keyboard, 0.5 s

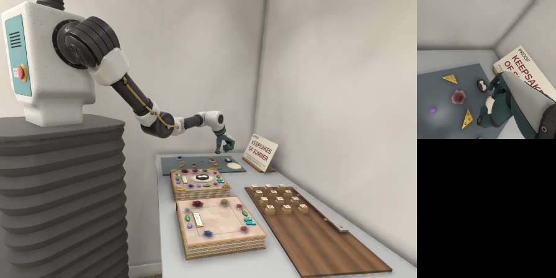R 93 337 1113, -1 100 0, 67 1 74, 25, tips 16 19 106, 16 75 108, 6 43 75, -10 41 66, -22 40 59. Base. Camera 398, 1 23 97, 100 -5 0

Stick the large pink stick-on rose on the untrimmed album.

> a42 f13 w22 e10 x1
